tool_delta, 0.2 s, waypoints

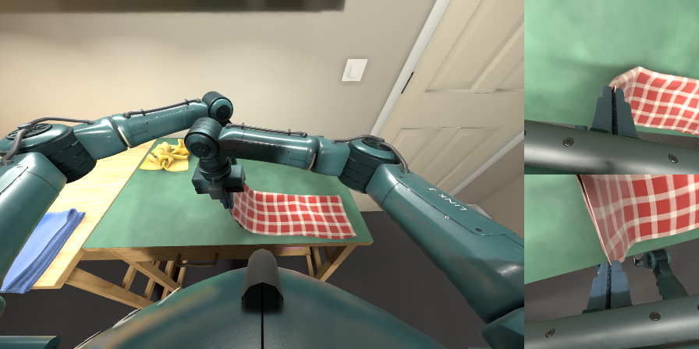R -91 395 283, 7 100 1, 100 -7 0, 2. L -95 396 417, 7 100 0, 100 -7 0, 3. Base. Head 0 45. Camera 1320, 0 71 71, 100 0 0

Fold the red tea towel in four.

R499524483504500500498 L499524482504500500498 B500500500 E500500
